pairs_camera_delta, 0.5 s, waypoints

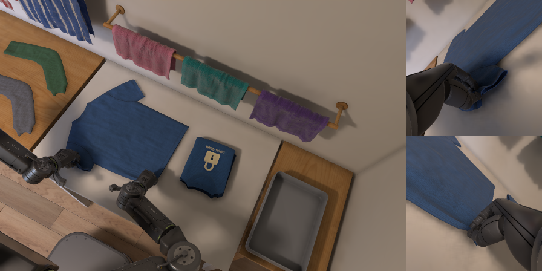R -225 184 1209, -6 37 93, 44 -82 36, 0, tips 12 35 102, 14 48 105, 4 46 104, -10 44 102, -23 45 92. L -512 112 1219, -5 38 92, -44 82 -36, 0, tips 14 -39 102, 18 -50 105, 4 -48 104, -10 -45 102, -23 -47 92. Base. Camera 1999, 8 -42 -90

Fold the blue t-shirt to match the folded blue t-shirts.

R: position x=+1 y=+1 z=+3 rotation rx=-0.2 ry=+0.0 rz=+0.0 grip=+1 thumb thumb_x=+5 thumb_y=+26 thumb_z=-13 index index_x=+2 index_y=-17 index_z=-7 middle middle_x=+0 middle_y=-7 middle_z=-3 ring ring_x=+0 ring_y=-1 ring_z=+0 little little_x=+0 little_y=-1 little_z=+0 | L: position x=+0 y=+0 z=+3 rotation rx=-0.1 ry=-0.3 rz=+0.1 thumb thumb_x=+3 thumb_y=-22 thumb_z=-12 index index_x=-2 index_y=+17 index_z=-7 middle middle_x=+0 middle_y=+5 middle_z=-2 ring ring_x=+0 ring_y=+1 ring_z=+0 little little_x=+0 little_y=+0 little_z=+0 | base forward=+0 left=+0 turn_left=+0.0
